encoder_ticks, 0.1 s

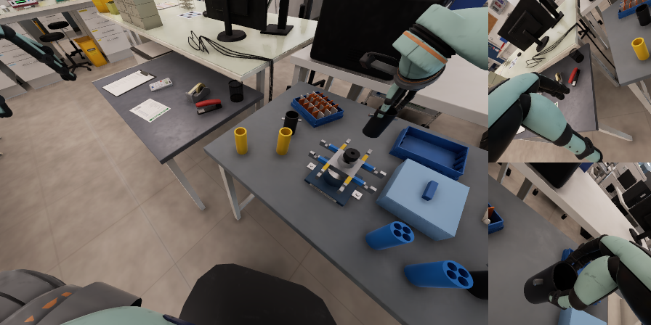R joints 125 59 -108 92 -129 95 -107, 617 -227 158, 1 0 -100, 72 -69 1, 38, tips 12 14 104, 18 65 105, 3 64 105. L joints -26 95 92 120 150 -126 79, 320 389 323, 0 0 -100, -100 0 0, 81, tips 13 10 103, 18 -89 104, 3 -90 105. Torso joints 181. Base. Camera 178 23 438, 56 20 -80, 26 -96 -5
3466,2717,821,3093,584,3130,833,38,12,14,104,18,65,105,3,64,105,1753,3132,3091,3416,3760,618,2944,81,13,10,103,18,-89,104,3,-90,105,181,0,0,2048

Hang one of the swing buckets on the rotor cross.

3519,2677,803,3111,599,3262,913,23,16,50,91,17,41,99,4,51,102,1753,3132,3091,3416,3759,619,2943,81,13,10,103,18,-89,104,3,-90,105,181,0,0,2048
